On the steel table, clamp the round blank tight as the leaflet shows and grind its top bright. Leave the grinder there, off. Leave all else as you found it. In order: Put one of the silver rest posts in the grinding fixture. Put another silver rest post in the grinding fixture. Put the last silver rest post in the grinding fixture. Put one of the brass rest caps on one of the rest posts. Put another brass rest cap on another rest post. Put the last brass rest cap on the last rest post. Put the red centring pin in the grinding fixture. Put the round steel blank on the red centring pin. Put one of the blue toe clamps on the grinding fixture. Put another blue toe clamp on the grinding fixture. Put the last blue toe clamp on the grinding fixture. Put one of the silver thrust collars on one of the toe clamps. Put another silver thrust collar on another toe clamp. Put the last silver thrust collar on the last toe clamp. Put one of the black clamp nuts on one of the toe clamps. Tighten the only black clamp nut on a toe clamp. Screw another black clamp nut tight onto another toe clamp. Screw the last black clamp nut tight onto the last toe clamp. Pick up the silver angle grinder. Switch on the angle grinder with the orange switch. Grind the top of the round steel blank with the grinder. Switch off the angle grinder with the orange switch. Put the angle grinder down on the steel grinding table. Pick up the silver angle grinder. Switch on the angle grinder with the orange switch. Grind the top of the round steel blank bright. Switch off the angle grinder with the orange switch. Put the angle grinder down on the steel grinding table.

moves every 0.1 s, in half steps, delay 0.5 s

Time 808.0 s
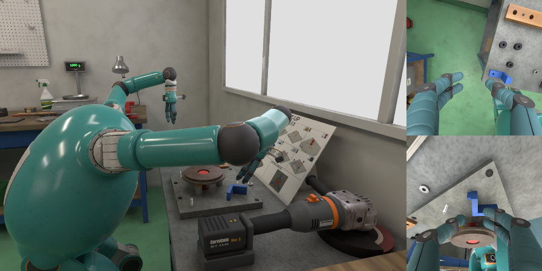C515 R530589455456589513473500404032t500475646i512524647m488524647e517539384 L454566582500600500540500408039t500529646i512473647m488472647e385528599

R497534500
R497528500
R499522501
R500516500
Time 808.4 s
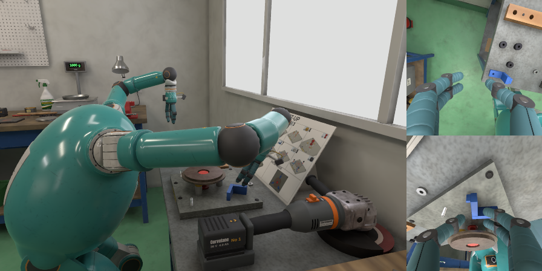C515 R530593454456589512472499404032t500475646i512524647m488524647e517540384 L454566582500600500540500408039t500529646i512473647m488472647e385528599

hold
R500502500
Rt500505500i500496500m500495500
Ri500495500
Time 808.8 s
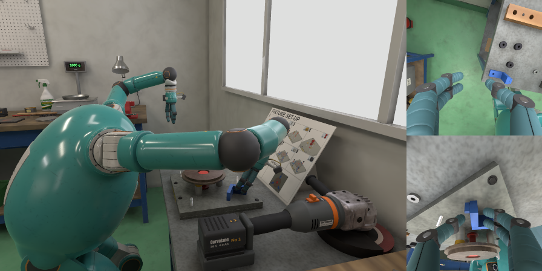C515 R529599455456589512472499404032t500475646i512524647m488524647e517542383 L454566582500600500540500408039t500529646i512473647m488472647e385528599

Rt500505500i500495500m500495500
Rt500505500i500495500m500495500
Rt500505500i500495500m500495500
Rt500505500i500495500m500495500
